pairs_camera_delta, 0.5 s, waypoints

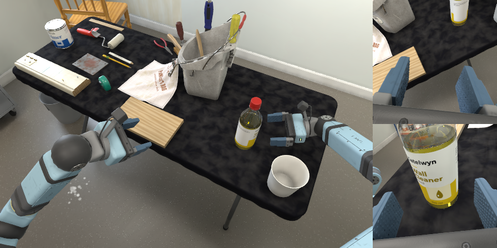R 311 20 882, -97 6 25, 10 -80 59, 94. L -125 30 637, 66 -18 73, 47 85 -22, 62. Camera 829, -3 -60 -80

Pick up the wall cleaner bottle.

R: position x=-36 y=-1 z=+10 rotation rx=-0.4 ry=-0.3 rz=+0.2 | L: position x=+0 y=+0 z=+0 rotation rx=+23.1 ry=-6.0 rz=+24.9
